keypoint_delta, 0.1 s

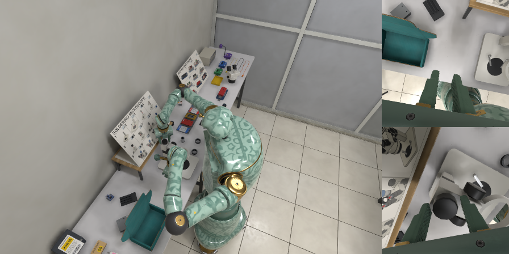R -163 1226 966, -1 100 -1, 96 1 27, 48. L -111 1089 641, -27 96 11, 40 1 92, 22. Base. Camera 1443, 1 75 67, 100 -1 0

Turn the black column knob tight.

R500500500515500470484501526 L500500500
